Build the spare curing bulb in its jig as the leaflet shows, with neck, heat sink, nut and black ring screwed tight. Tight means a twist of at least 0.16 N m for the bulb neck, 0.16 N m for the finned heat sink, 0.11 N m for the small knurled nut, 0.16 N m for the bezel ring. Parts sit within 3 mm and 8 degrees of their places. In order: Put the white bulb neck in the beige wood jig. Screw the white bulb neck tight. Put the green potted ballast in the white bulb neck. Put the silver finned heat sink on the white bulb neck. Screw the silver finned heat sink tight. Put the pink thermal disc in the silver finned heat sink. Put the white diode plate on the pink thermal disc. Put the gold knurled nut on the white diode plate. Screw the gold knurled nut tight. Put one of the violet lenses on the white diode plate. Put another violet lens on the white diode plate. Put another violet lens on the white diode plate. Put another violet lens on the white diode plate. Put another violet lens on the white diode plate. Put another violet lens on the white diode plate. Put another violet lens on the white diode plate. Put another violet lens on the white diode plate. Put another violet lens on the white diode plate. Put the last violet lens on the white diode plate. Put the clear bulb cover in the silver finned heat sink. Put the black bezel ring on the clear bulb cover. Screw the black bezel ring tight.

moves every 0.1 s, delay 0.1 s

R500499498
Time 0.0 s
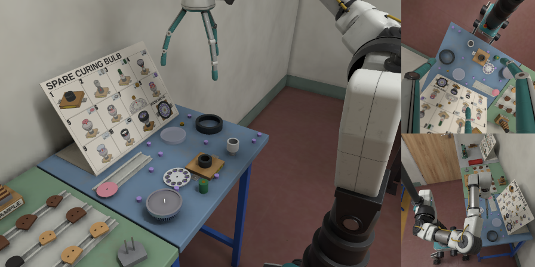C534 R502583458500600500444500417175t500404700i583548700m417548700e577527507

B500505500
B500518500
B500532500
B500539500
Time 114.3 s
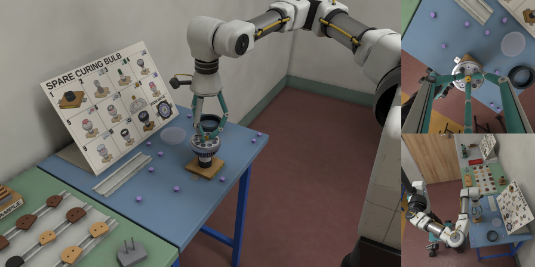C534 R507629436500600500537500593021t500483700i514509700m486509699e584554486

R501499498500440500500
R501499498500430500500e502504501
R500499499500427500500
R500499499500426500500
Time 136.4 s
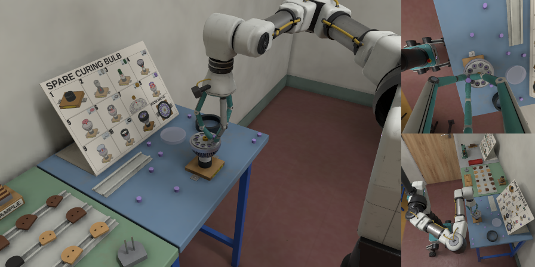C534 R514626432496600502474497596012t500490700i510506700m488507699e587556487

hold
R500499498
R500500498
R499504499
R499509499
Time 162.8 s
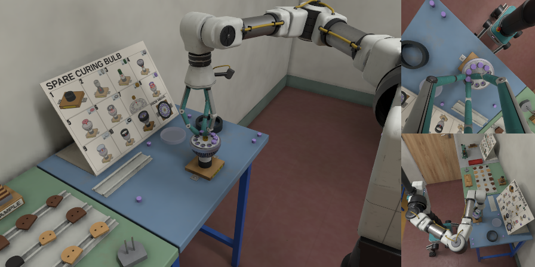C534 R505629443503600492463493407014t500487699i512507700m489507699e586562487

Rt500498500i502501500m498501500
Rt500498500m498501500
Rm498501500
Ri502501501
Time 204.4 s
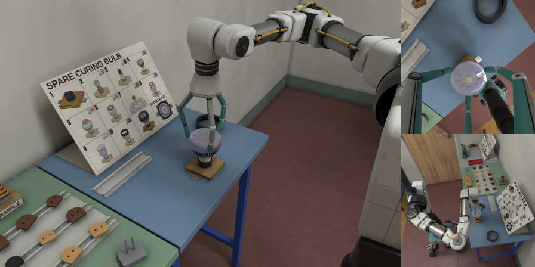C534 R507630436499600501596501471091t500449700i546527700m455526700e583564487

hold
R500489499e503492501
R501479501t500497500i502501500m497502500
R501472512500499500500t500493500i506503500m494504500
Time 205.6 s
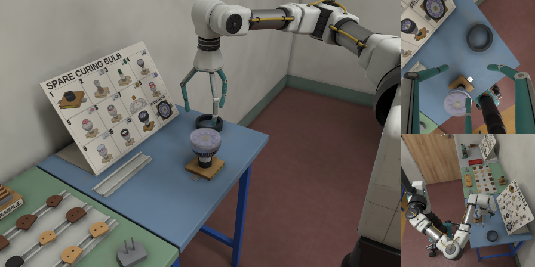C534 R510626467500600500597500475111t500438700i554531700m447531700e599563491

R504529553500498500500
R504533548501498500500
R503535542501498500500
R502532529
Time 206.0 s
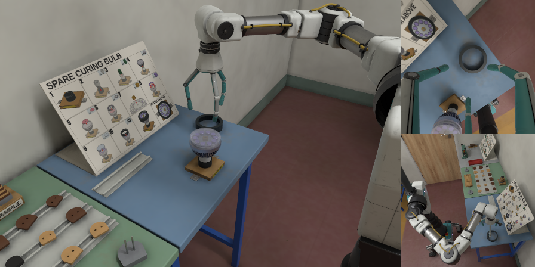C534 R511637486500600499597500477111t500438700i554531700m447531700e603568491

R501527517
R501517506
R501507501
hold
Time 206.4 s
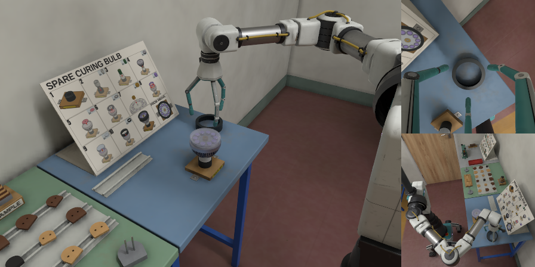C534 R512646492500600500598500478111t500438700i554531700m447531700e604571491

hold
hold
R501505499
R501512499
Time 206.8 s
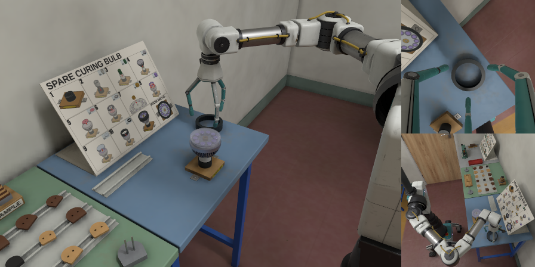C534 R512646492500600500598500478111t500438700i554531700m447531700e604571491

R501518499e500504500
R500518499t500502500i498499500m502499500e500504500
R500512499t500504500i496498500m504498500e500503500
R500506499t500504500i496498500
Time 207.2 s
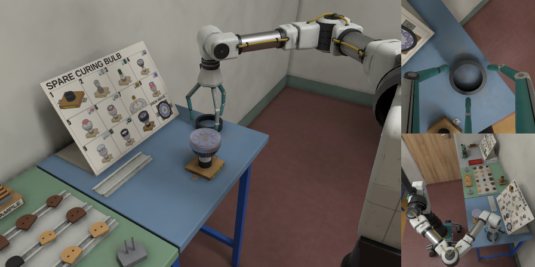C534 R512653492500600500598500478107t500440700i552530700m448530700e604573491

Rt500504500i496498500m504497500
Rt500504500i496498500m504497500
Rt500505500i496498500m504497500
R501499498t500505500i496498500m504498500
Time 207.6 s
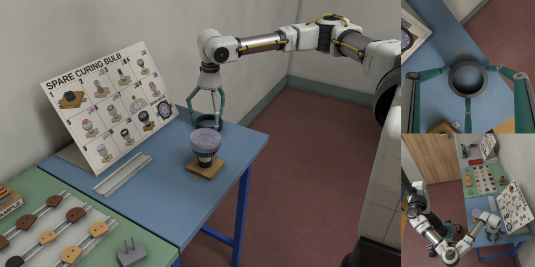C534 R512654493500600500598500478098t500444700i548528700m452527700e604573491

Rt500500499i496498500m500500499
R501497498t500503500i495497500m505497500
R500488498t500504500i494496500m506496500
R500475497500499500500t500505500m507496500
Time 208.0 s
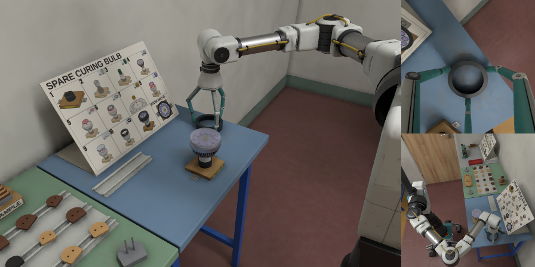C534 R512653492500600500598500478095t500446700i546527700m453527699e604573491

R499458492500497500500m506497500
R499447484500494500500
R498444472500489500500
R498448462500485500500
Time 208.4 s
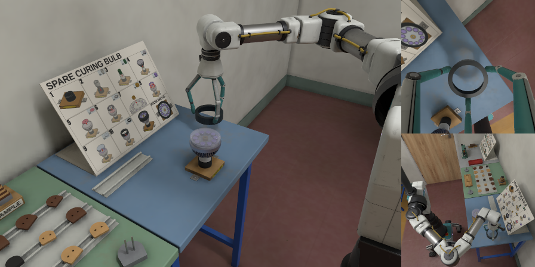C534 R511635487499600500599501486095t500446699i546527700m454527700e604568491

R497456452500480500500e489482498
R497463446500478499500e488484498
R497472441500476499500e484488497
R497479438499475499500e481491496
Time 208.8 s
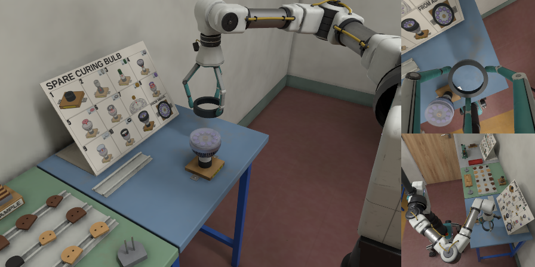C534 R510623468500600501599500513095t500446699i546527700m454527700e599562491

R496486437499474500500
R496490436499474500500
R496496438500475500500
R497500442500477500500
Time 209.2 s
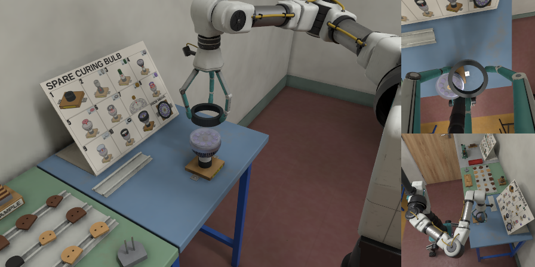C534 R508620449499600500592500539095t500446699i546527700m454527700e590560488

R498504454500482500500
R499506468499487500500e487503496
R499505483499493500500e494501498
hold
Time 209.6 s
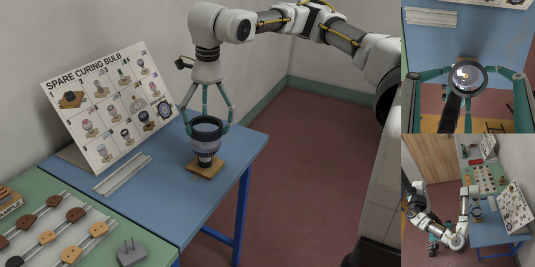C534 R507622436500600500583500556095t500446699i546527700m454527700e584560486

Rm505496500
hold
R501499499
R501500499
R501503498
R500507498
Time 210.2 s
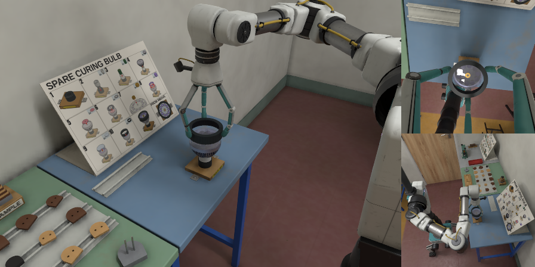C534 R508623436499600500583501556095t500446699i546527700m453527700e584560487

R500511498
R500513498501501500500
R500511498501508500500
R499507498501516500500
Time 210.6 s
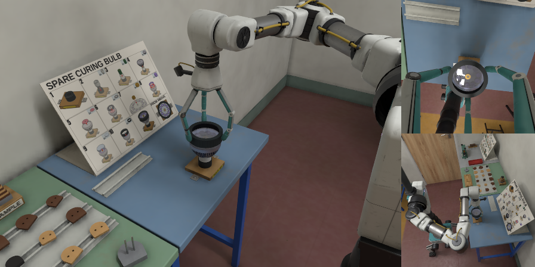C534 R507627436500600500583500555095t500446699i546527700m453527700e583563487

R499502498500525500500
R500500498500531501500
R501500498500537501500
R501500498501542501500e503496501
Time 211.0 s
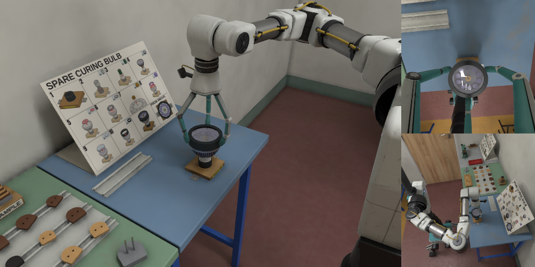C534 R507628436499600500596501528095t500446699i546527700m453527700e583563487

R501500498500549500500
R501499499500554500500
R501500499500561500500
R500499500500565500500
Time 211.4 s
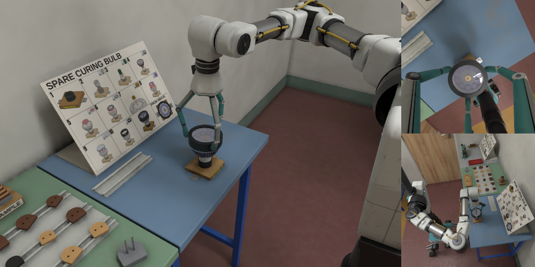C534 R508629436499600501595501470095t500446699i546527700m453527700e584562487

R499499499500570500500e500498500
R499499499500572500500
R499499498500573500500e500495500
R499499498500574500500
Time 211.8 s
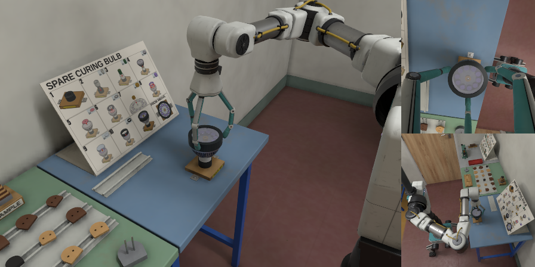C534 R507629436500600501531500405095t500446699i546527700m453527700e583561486

R500499498500574500500
R500500499500574500500e503497501
R501500499500574500500
R501499499500574500500
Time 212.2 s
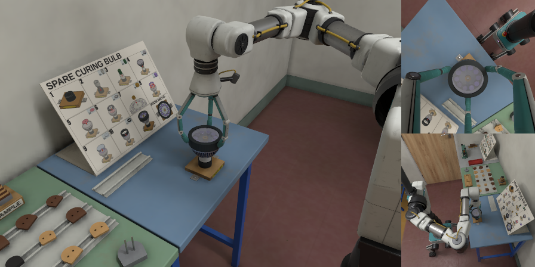C534 R507629436500600500446500416095t500446699i547527700m454527700e583560486

R501499499500574500500e502497500
R501499499500573500500
R501499499500573500500
R501500498500574500500e503497501
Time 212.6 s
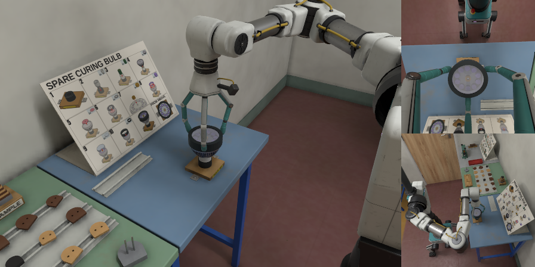C534 R507629436500600500401500488095t500446699i546527700m453527700e584559486

R501499499500574500500
R501499498501574500500
R500499498500574500500e502495500
R500499498500574500500
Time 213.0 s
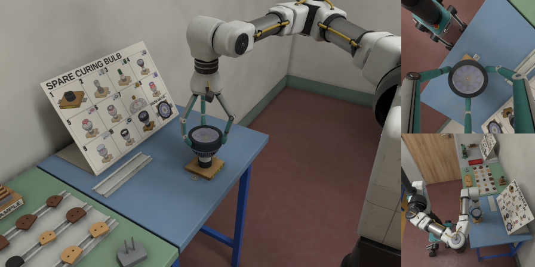C534 R507629436500600500428500570095t500446699i546527700m453527700e584557486

R500499499500574500500
R500500498500573500500t500503500i496498500m504496500
R500500498500570500500t500501500i499499500m501499500e503496501
R500499498500563500500t500499500i501500500m500501500
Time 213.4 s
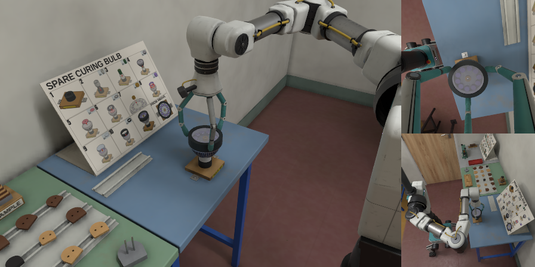C534 R507629436500600500508500600095t500446699i546527700m453527700e584556486

R501499499500543500500t500498500i501500500m499501500
Rt500498500i502501500m498501500
Rt500497500i502502500m497501500
R500499498500501500500t500496500i504503500m496502500
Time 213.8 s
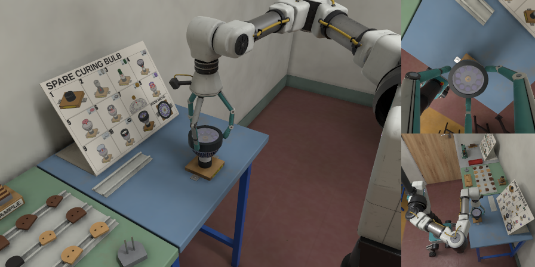C534 R507629436500600500544500590100t500444699i549528700m451529700e584555486

Ri503502500
hold
R500499499500498500500
R501498499500488500500
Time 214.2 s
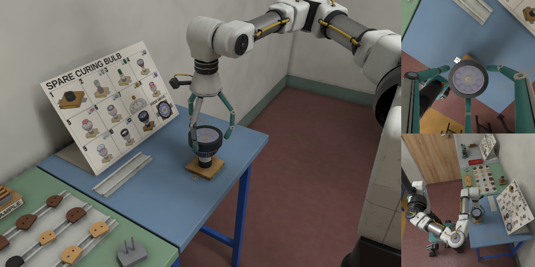C534 R507629436500600500544500590106t500441699i551530700m448530700e584555486

R500498499500475500500
R500499499500457500500
R500499499500442500500e501505501
R501499499500433500500
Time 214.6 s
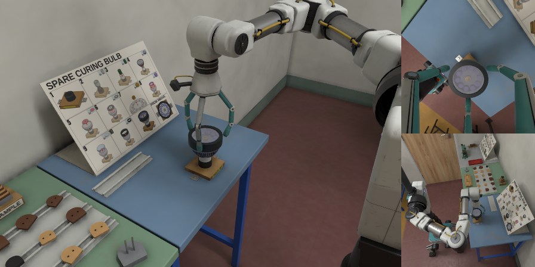C534 R507629436500600499511501599106t500441699i551530700m448530700e584556486

R501499498500430500500e502502501
R501499498500430500500
R500499498500430501500
R500499499500430501500
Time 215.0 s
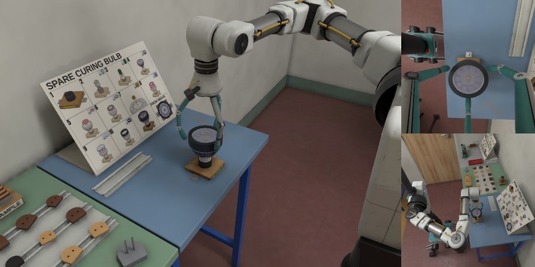C534 R507629436501600500434501575106t500441699i551530700m448530700e584557486

R500499499500430500500e501505501
R500499499501429500500
R500499498501429500500
R500499498500429500500e502503501
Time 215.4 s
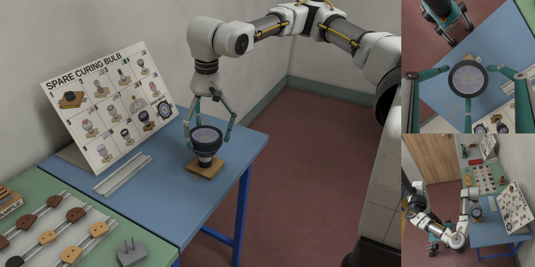C534 R507629436500600500401500490106t500441699i551530700m448530700e584559486

R501499499500430500500
R500499499500430500500
R500499499500430500500
R500499499500429500500e500504500
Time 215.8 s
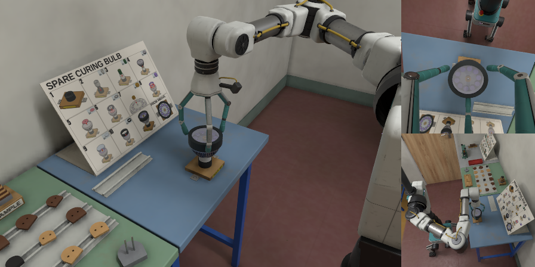C534 R507629436500600500433500425106t500441699i551530700m448530700e584560486

R500499498500429500500
R501498498501429500500
R501499498501430500500e503503502
R501499499500430500500
